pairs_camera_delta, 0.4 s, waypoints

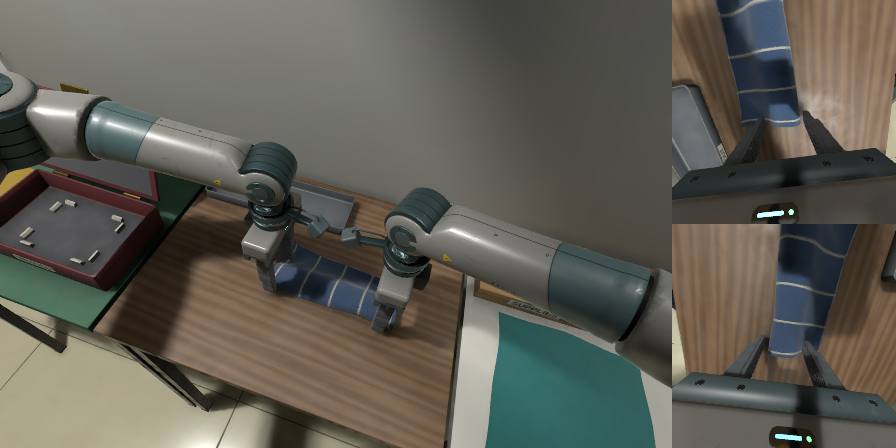R 90 155 660, -7 61 79, 34 -73 60, 70. L -113 90 694, -7 61 79, -34 73 -60, 69. Base. Camera 639, 7 -61 -79

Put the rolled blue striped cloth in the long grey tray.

R: position x=-2 y=+13 z=+14 rotation rx=-0.4 ry=-0.2 rz=-0.6 | L: position x=-1 y=+13 z=+14 rotation rx=-0.2 ry=+0.4 rz=+0.1 | base forward=+0 left=+0 turn_left=+0.0
